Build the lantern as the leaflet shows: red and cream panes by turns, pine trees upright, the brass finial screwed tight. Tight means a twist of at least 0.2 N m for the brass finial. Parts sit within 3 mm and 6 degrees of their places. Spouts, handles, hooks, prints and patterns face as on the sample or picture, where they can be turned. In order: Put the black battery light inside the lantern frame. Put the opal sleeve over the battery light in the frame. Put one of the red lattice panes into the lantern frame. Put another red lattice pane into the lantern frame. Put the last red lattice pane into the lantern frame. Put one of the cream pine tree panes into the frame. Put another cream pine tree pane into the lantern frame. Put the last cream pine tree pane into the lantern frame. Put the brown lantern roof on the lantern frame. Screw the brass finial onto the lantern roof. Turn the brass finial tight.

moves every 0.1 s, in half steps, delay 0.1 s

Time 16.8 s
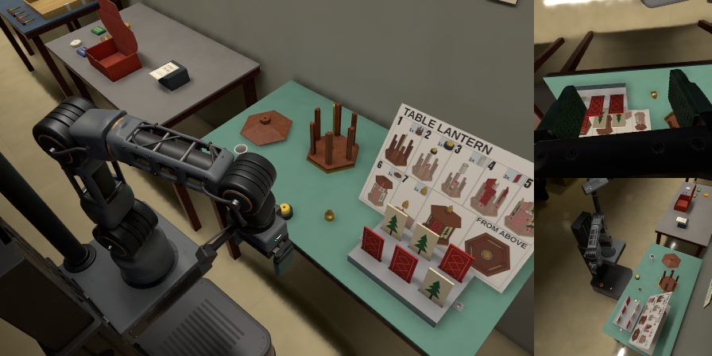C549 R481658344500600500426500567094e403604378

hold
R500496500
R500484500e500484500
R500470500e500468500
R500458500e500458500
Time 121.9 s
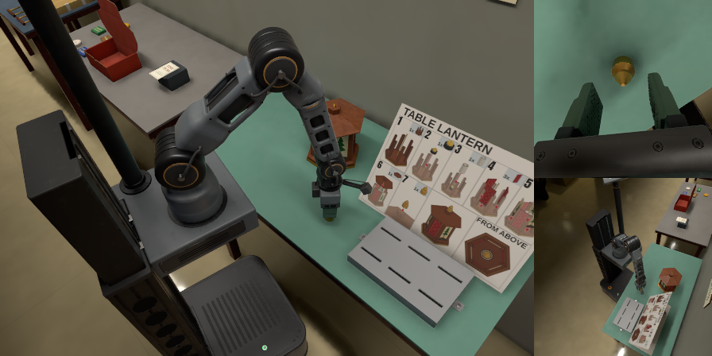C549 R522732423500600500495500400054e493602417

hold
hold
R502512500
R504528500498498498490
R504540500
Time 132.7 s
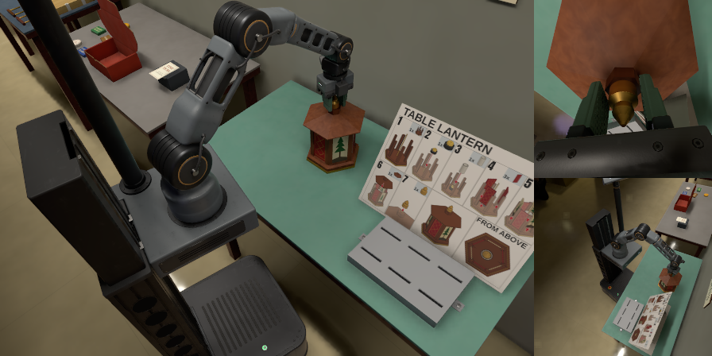C549 R533692490500600500592500540037e477598443

R500500500500394502500
R500500500500394502500
R500500500500392500500
R500500500500394500500
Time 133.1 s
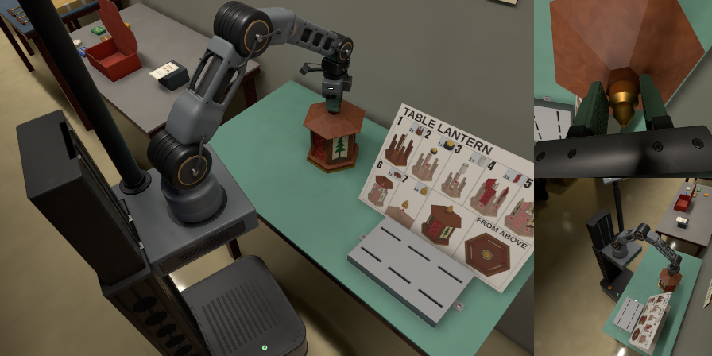C549 R533692490500600500528500596037e477598443

R500498500500394502500
R500498500500394502500
R500500500500394500500
R500500500500394500500
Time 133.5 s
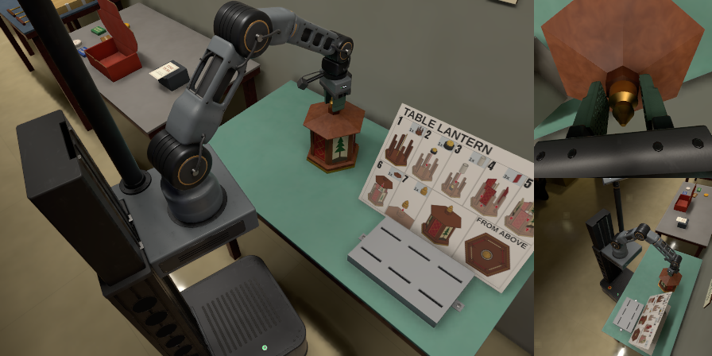C549 R533691491500600500452500588037e477598443

R500500500500392500500
R500500500500394500500
R500500498498394500500
R500498500498394500500
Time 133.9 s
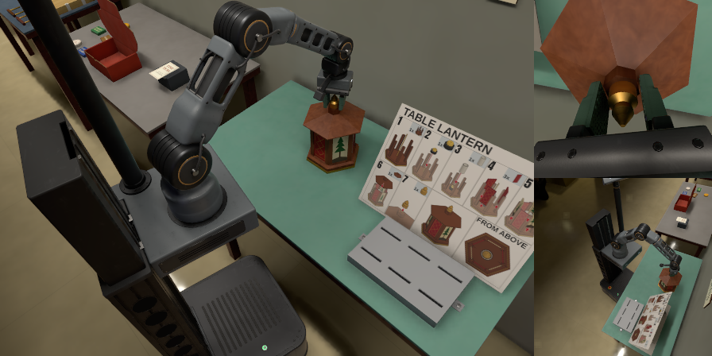C549 R533691491500600500404500529037e477598443

R500500500500394500500
R500500500500394502500
R500500498500392502500
R502500500500394500500
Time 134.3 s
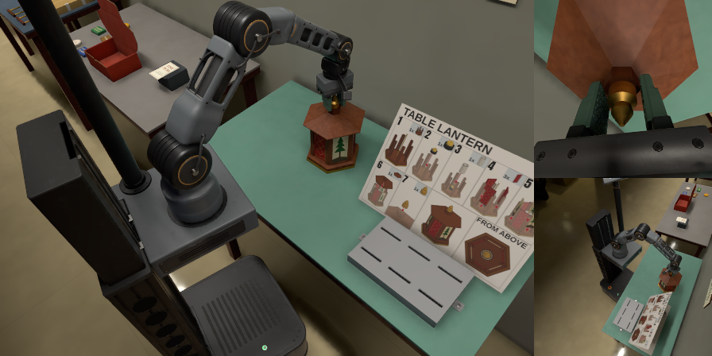C549 R533691490500600500411500454037e477598443

R500500500500394500500
R500498500500394500500
R500498500500394500500
R500500500500392500500
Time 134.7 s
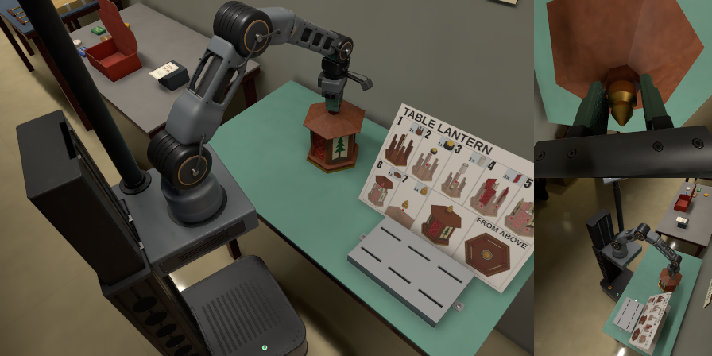C549 R533691490500600500460500408037e477598443

R500500500500398502500
R500500500500424502500
R500500500500452500500
R500500500500476500500
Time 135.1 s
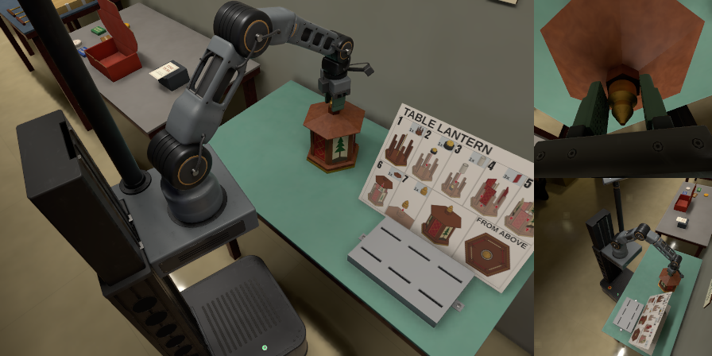C549 R533691491500600500537500407037e477598443

hold
hold
R500500500500500500497
hold
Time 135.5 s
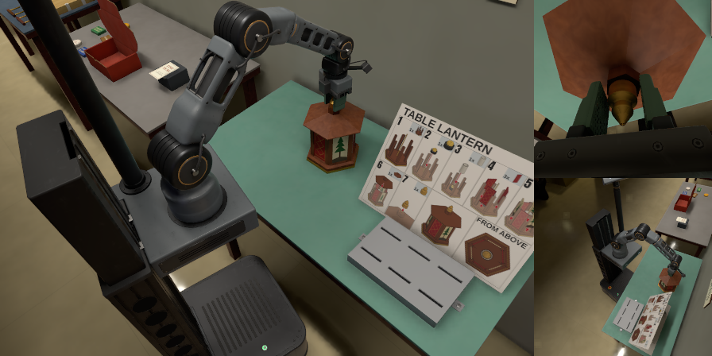C549 R533691491500600500548500412037e477598443

hold
hold
R500500500500502500496
hold
R500500500500500500497
